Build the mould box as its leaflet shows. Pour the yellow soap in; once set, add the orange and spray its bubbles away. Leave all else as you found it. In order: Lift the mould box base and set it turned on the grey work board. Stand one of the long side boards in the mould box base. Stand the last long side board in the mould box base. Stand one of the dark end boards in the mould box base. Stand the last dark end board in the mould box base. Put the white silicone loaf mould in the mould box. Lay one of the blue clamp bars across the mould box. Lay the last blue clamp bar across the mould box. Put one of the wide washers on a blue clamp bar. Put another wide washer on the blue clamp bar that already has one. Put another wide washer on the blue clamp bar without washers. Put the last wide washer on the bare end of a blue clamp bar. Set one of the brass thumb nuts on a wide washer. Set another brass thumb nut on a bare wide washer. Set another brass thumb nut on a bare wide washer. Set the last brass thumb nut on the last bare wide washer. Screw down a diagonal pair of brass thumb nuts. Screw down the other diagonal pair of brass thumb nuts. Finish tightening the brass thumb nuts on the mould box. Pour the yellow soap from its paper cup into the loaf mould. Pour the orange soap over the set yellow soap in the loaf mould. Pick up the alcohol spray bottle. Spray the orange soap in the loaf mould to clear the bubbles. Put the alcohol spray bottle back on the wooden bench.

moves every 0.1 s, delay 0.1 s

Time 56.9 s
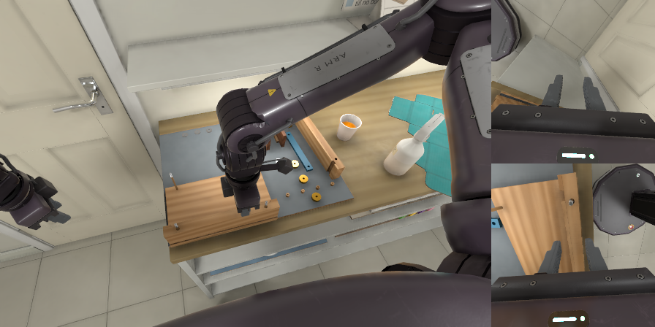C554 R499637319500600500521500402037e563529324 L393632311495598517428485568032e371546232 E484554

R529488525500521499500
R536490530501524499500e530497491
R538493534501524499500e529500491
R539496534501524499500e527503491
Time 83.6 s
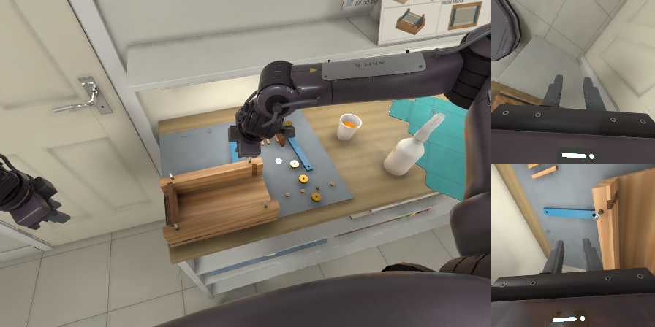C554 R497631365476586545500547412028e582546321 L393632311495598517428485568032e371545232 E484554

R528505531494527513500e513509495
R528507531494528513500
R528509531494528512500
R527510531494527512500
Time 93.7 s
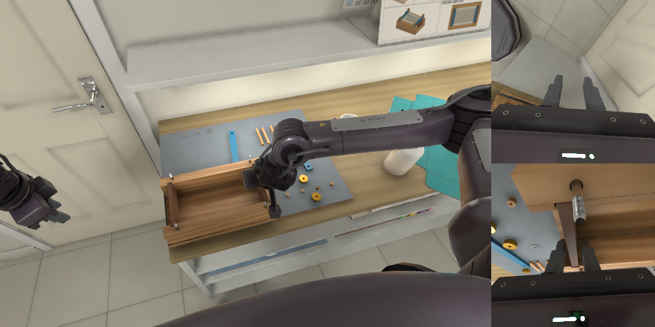C554 R509650346488587548403500475024e590565316 L393632311495598517428485568032e371545232 E484554

R505477487 L496469520508500504500
R505474485 L495460524512500505500
R505475489500500501500 L494457524515500505500
R505477496 L493459522516500503500
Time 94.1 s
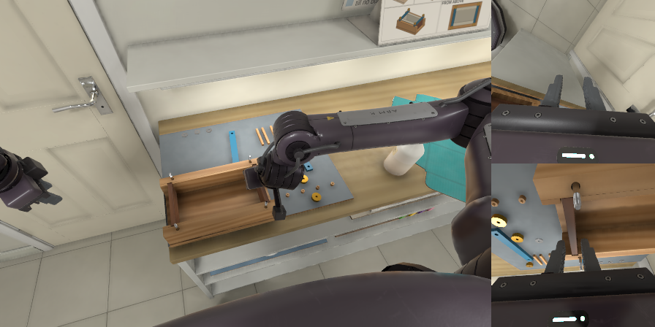C554 R511641341487587548403500475024e592561316 L391619319490595528430473566032e371543232 E484554

R507479509500499502500 L495468516514500502500
R508477523501499503500 L496479510510500501500
R511476533500499503500e517487488 L498490505505500501500
R512476539e511487492 L501496501e500498501
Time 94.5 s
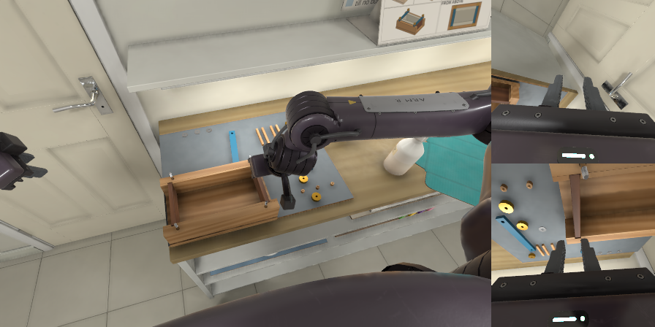C554 R513631345484586548404497474024e598557313 L388606327487588546431458559032e371543226 E484554

R513477536500500499500 Le500495501
R512479530500501498500
R509484521500501498500 L500501498
R506488513500501498500
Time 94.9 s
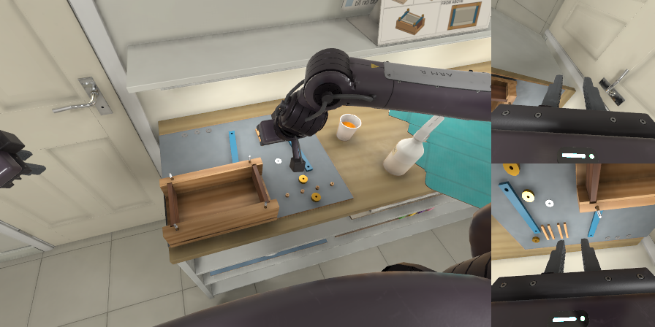C554 R518622361484586548404497474024e601552310 L388605327486587548431457558032e370543225 E484554

R504493505
hold
hold
hold
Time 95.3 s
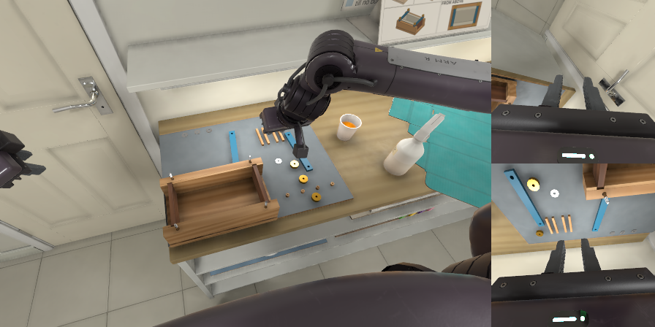C554 R520618365486587548403499475024e600551311 L388605327486587548431457558032e371543225 E484554

B500499500
B500496500
B500492500
R502500500 B500487500
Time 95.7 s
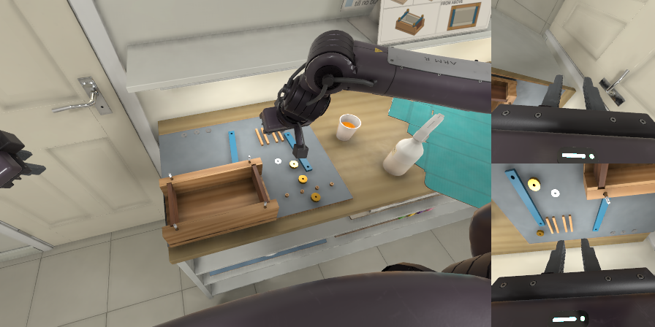C554 R520618365486587548403499475024e601551311 L388605327486587548431457558032e371543225 E484554

B500482499
B500478499
B500475499
B500471500
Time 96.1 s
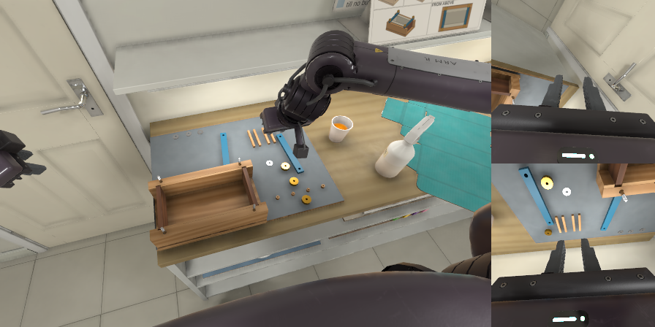C554 R520619365486587548403499475024e600551310 L388605327486587548431457558032e370543225 E484554

B500467500
B500463499
B500460499
B500456499
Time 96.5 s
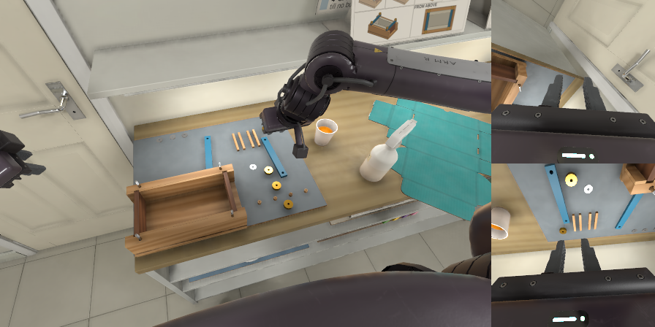C554 R520619365486587548403499475024e599551311 L388605327486587548431457558032e369543225 E484554

B500453499
B500450499
B500447499
B499444499
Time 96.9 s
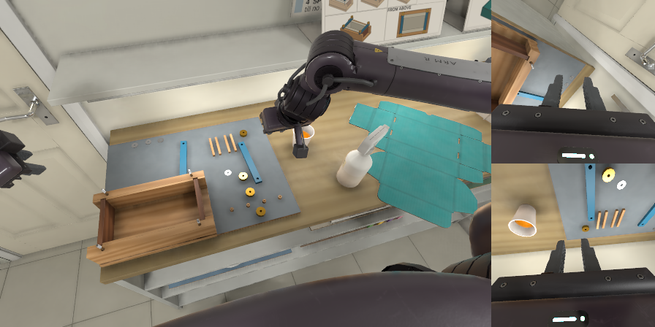C554 R520619365486587548403499475024e598551310 L388605327486587548431457558032e368543225 E484554

B499441498
B500439498
B500437499
B500436499
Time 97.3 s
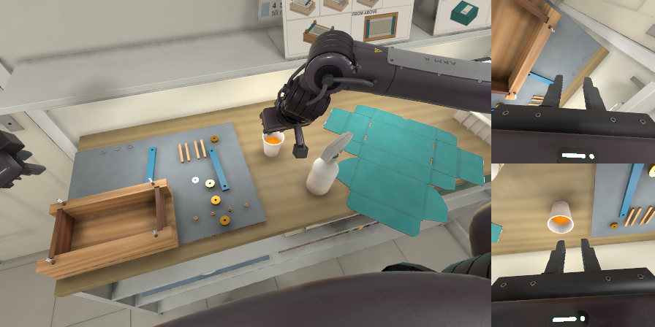C554 R520619365486587548403499475024e597551310 L388605327486587548431457558032e367543225 E484554

B500434499
B500433498
B500432498
B500431498
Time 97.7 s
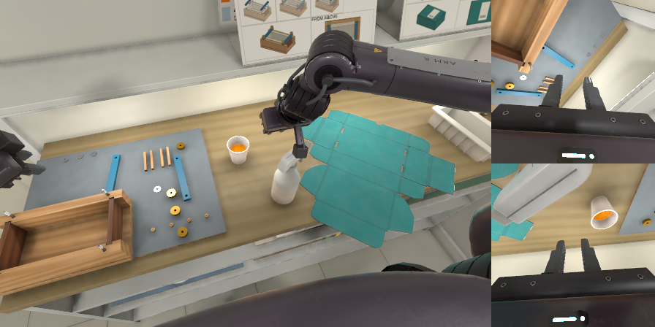C554 R520619365486587548403499475024e597551310 L388605327486587547431457558032e367543224 E484554

B500430499
B500430499
B500430499
B500430498
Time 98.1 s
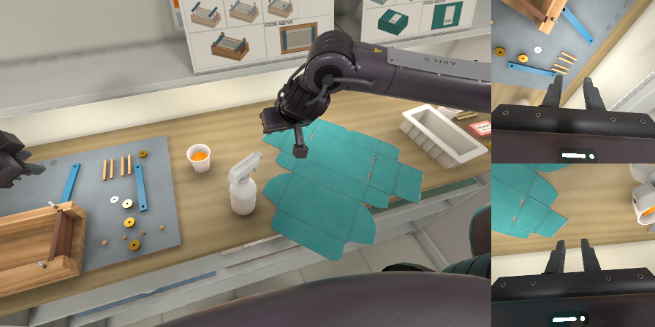C554 R520619365486587548403499475024e596551310 L388605327486587547431457558032e367543224 E484554

B499431498
B499432498
B500433499
B501435499
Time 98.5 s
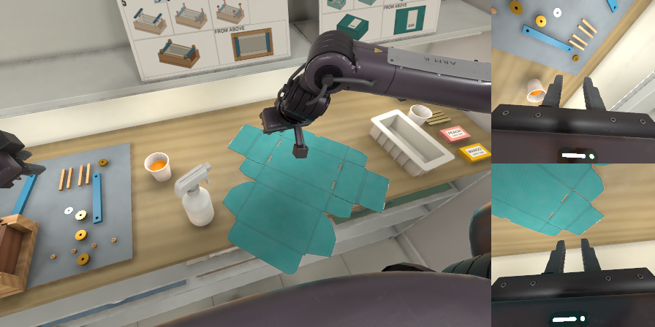C554 R520619365486587548403499475024e596551310 L388605327486587547431457558032e367543224 E484554

B500436499
B500438498
B500440499
B500442499
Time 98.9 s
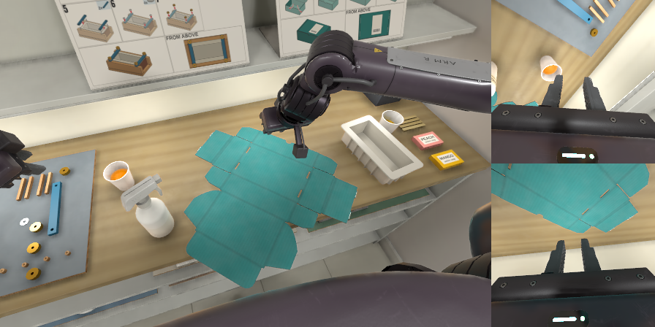C554 R520619365486587548403499475024e597551310 L388605327486587547431457558032e367543224 E484554

B500444499
B500448498
B499451499
B499454499
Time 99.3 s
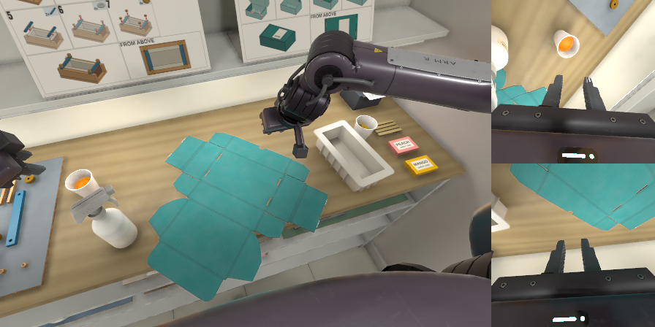C554 R520619365486587548403498475024e597551310 L388605327486587547431457558032e367543224 E484554

B500457499
B500460499
B500464500
B500468500
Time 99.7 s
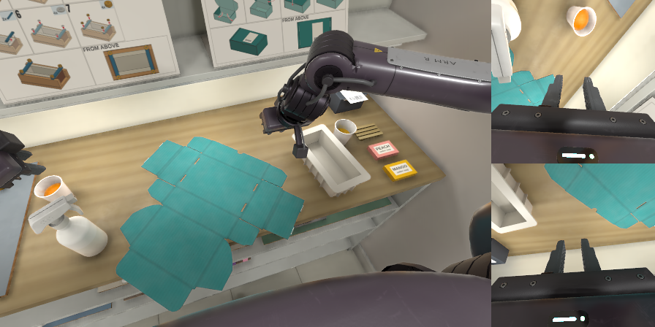C554 R520619365486587548403498475024e598551310 L388605327486587547431457558032e368543225 E484554

B500472499
B500476499
B500480500
B500484500
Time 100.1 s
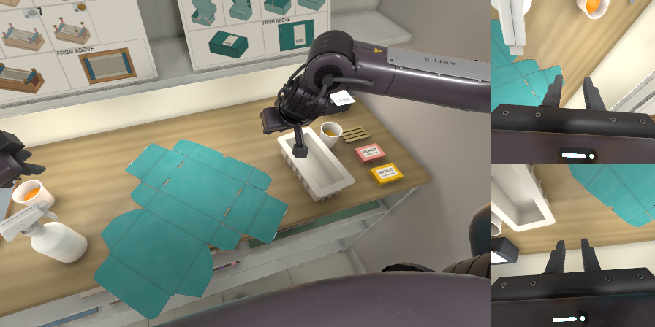C554 R520619365486587548403498475024e599551310 L388605327486587547431457558032e369543225 E484554

B500489500
B500493499
hold
hold
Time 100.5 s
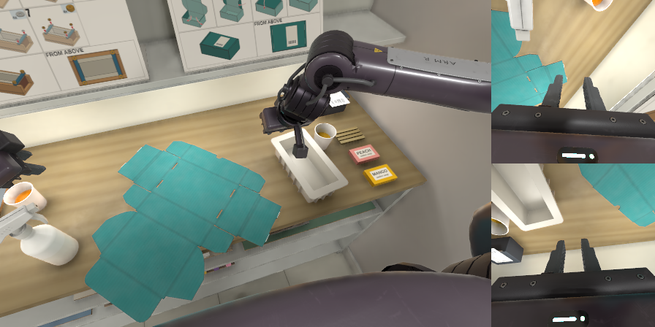C554 R520619365486587548403498475024e600551311 L388605327486587547431457558032e370543225 E484554

hold
R506505493498498499516
R516513487495496498500
R525522481492495496500
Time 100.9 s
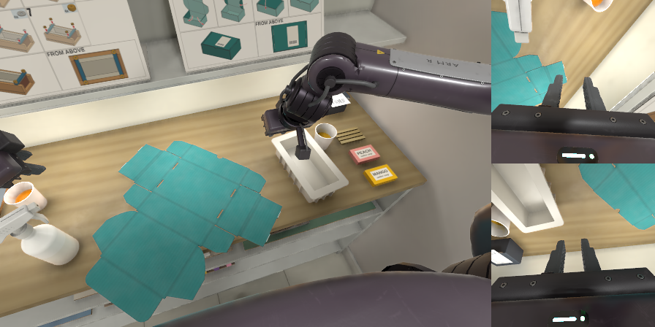C554 R522620363486588546404499473024e602551310 L388605327486587547431457558032e371543225 E484554

R530527477490493495500
R531528476489492496500
R528525477490493496500
R521519482492495497500
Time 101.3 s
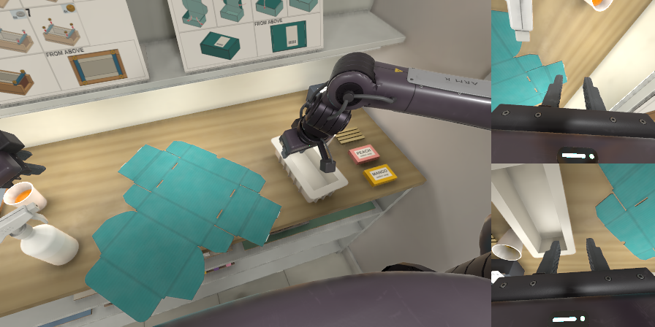C554 R534632354488595530407500463040e608554304 L388605327486587548431457558032e370543225 E484554

R514512489495497498500
R507505495498498499500
hold
R500500498
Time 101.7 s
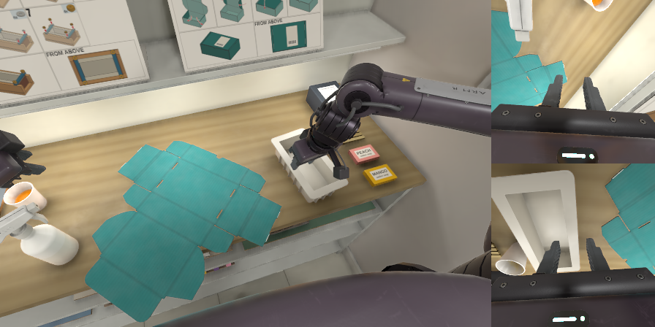C554 R539637350489597524409500458040e611555300 L388605327486587547431457558032e370543226 E484554

hold
R500501499
R500507501
R499514503
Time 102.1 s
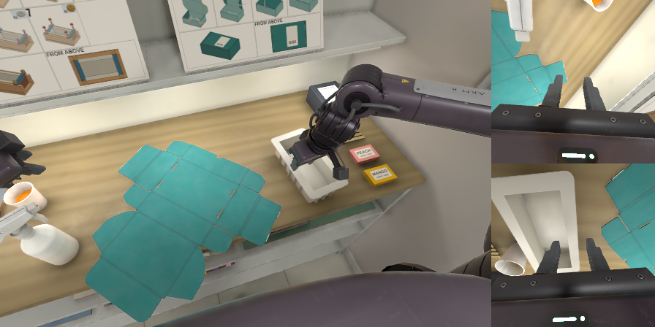C554 R539638350489597524409500458040e611555300 L388605327486587547431457558032e371543226 E484554

R499517504
R499518504
R499517503
R499515503e495502506
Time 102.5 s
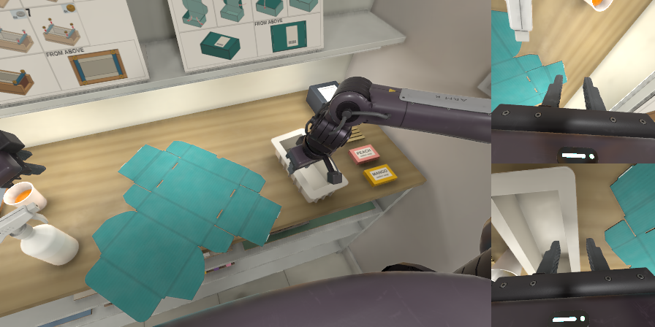C554 R538646352490597524409500458040e609557302 L388605327486587547431457558032e371543225 E484554

R499513502
R498511502
R499507500
hold
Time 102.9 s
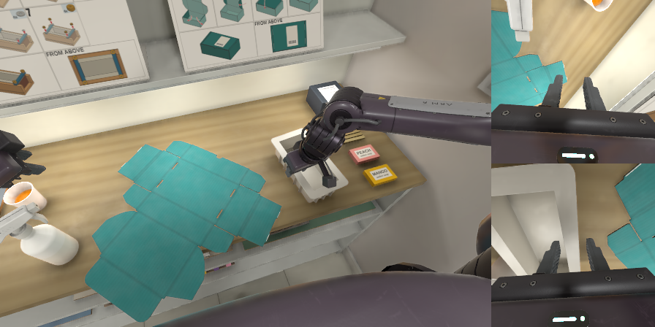C554 R538651353490597524409500458040e607559304 L388605327486587547431457558032e371543225 E484554

hold
R501499499500501500493
hold
hold
hold
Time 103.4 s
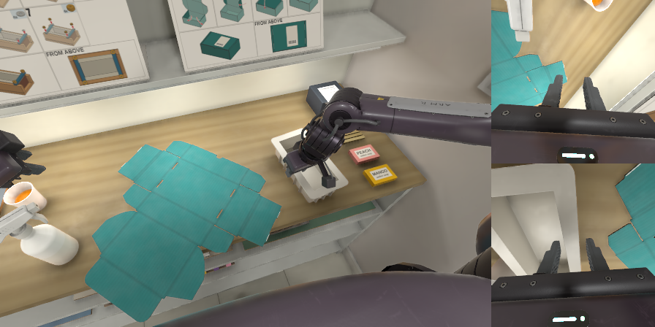C554 R538651353490597524409500459033e607559304 L388605327486587548431457558032e371543225 E484554

R500499499500500500493
hold
R500499499500500500493
hold
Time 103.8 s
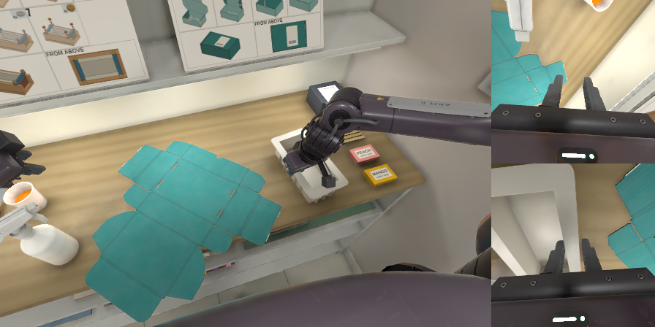C554 R538651353490597524409500459022e607559304 L388605327486587547431457558032e371543225 E484554

R500499499500499500493
hold
R501498499500500500493
R501493499
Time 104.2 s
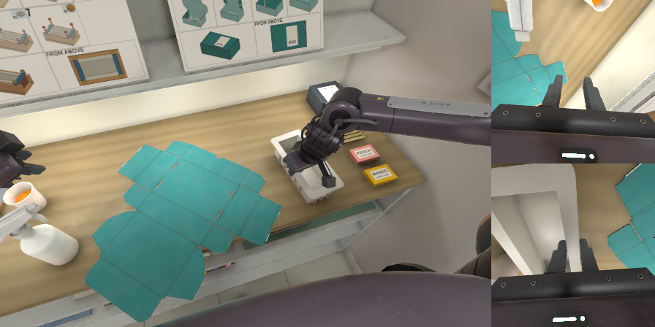C554 R538651353490597523409500459020e607559304 L388605327486587547431457558032e371543225 E484554

R501486500500500500504
R500480500
R500478499501500500504
R500481499
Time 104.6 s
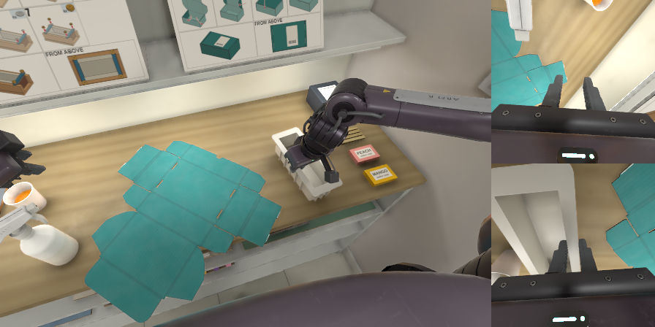C554 R538646353489597522409499459017e608557303 L388605327486587547431457558032e370543225 E484554

R500486499501500499504
R501492499501500499500
hold
hold
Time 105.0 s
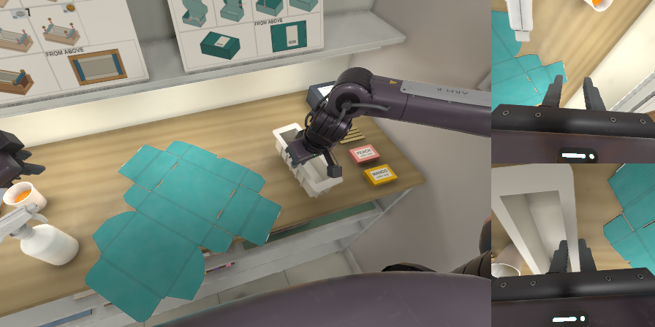C554 R538641353489597523409499459016e609556303 L388605327486587547431457558032e371543225 E484554

R500498499502500499504
hold
hold
R493491494499495502500
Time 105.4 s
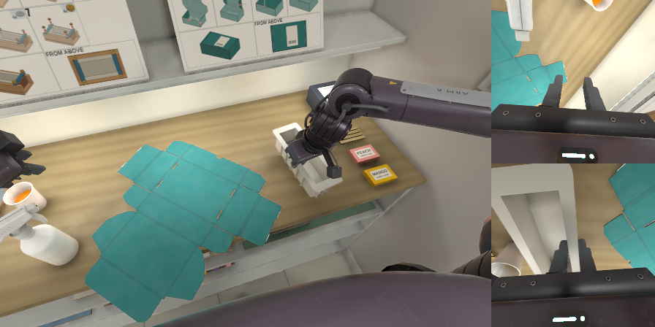C554 R538641353489597524409500459016e609556303 L388605327486587547431457558032e370543225 E484554

R485482489497489504500
R476473484496483507500
R470469478496477509500
R468465474498473509500e500490501
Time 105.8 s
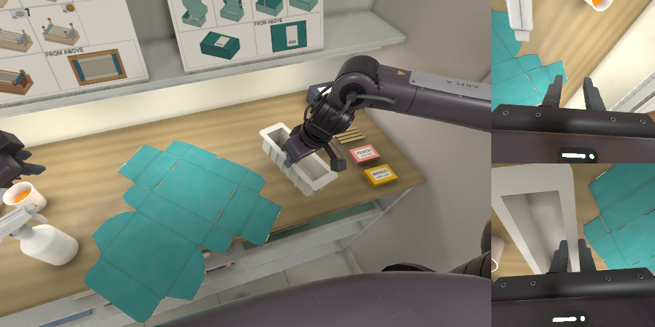C554 R529633348477596514420489442016e609555302 L388605327486587547431457558032e370543225 E484554

R469462473500471508500
R470460473502471506500
R473458474504471504500
R475456475506472503500
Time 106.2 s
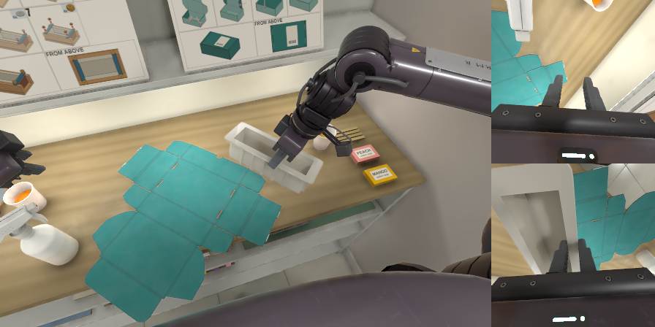C554 R516617336463593500454482413016e608551303 L388605327486587547431457558032e370543225 E484554

R477454477507473501500e486479513
R479453479508473499500e480466513
R480453481509473497500e476456511
R481457483509475495500e473452508
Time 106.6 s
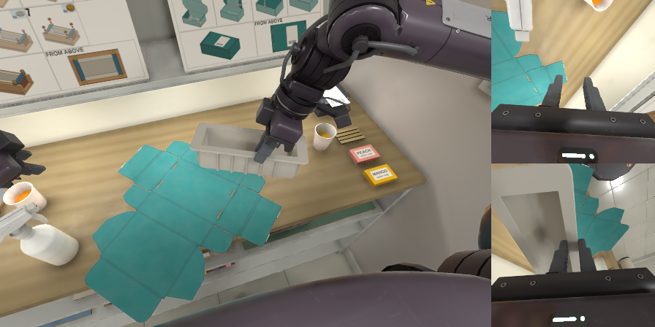C554 R506597327465593493495491401016e602541308 L388605327486587547431457558032e370542225 E484554

R483462487508478494500e472449502
R488472491506484495500e478459497
R493482495505489497500e486472495
R498491498e493487497
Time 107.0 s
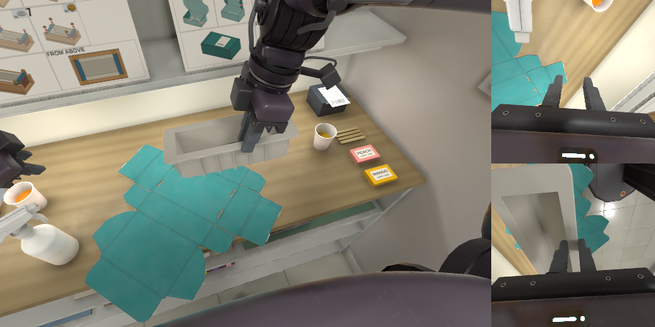C554 R500583322475597493524499403016e591520310 L388605327486587547431457558032e371543225 E484554

R501496499501499500500e499497500
hold
R501498500501500501500
R501498499
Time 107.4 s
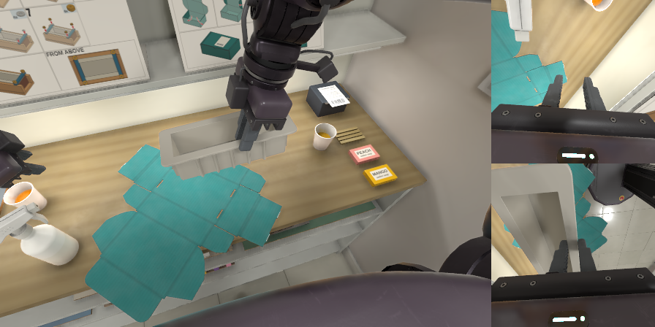C554 R499583322476597493527500404016e589517309 L388605327486587547431457558032e371543225 E484554

hold
hold
R501498499501500502500 B500503500
B500507500
